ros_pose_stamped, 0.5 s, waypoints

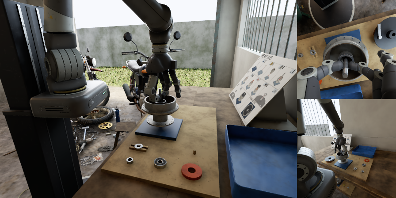R 431 2 138, 0 0 -100, 49 87 0, 12, tips 0 -21 158, 30 95 176, 0 14 160, -30 96 176. Camera 475 -635 361, -13 93 -33, 99 13 -3
pose: {position: {x: 0.4312, y: 0.0015, z: 0.1375}, orientation: {x: -0.251, y: -0.968, z: -0.001, w: 0.003}}
gripper: {position: 0.0124}
thumb: {thumb_x: 0.0000, thumb_y: -0.0213, thumb_z: 0.1582}
index: {index_x: 0.0303, index_y: 0.0952, index_z: 0.1762}
middle: {middle_x: 0.0000, middle_y: 0.0144, middle_z: 0.1605}
ring: {ring_x: -0.0303, ring_y: 0.0956, ring_z: 0.1757}

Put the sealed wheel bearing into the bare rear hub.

pose: {position: {x: 0.4316, y: -0.0101, z: 0.1923}, orientation: {x: -0.259, y: -0.966, z: -0.002, w: 0.006}}
gripper: {position: 0.0451}
thumb: {thumb_x: 0.0000, thumb_y: -0.0366, thumb_z: 0.1593}
index: {index_x: 0.0303, index_y: 0.1186, index_z: 0.1616}
middle: {middle_x: 0.0000, middle_y: 0.0327, middle_z: 0.1605}
ring: {ring_x: -0.0303, ring_y: 0.1186, ring_z: 0.1613}
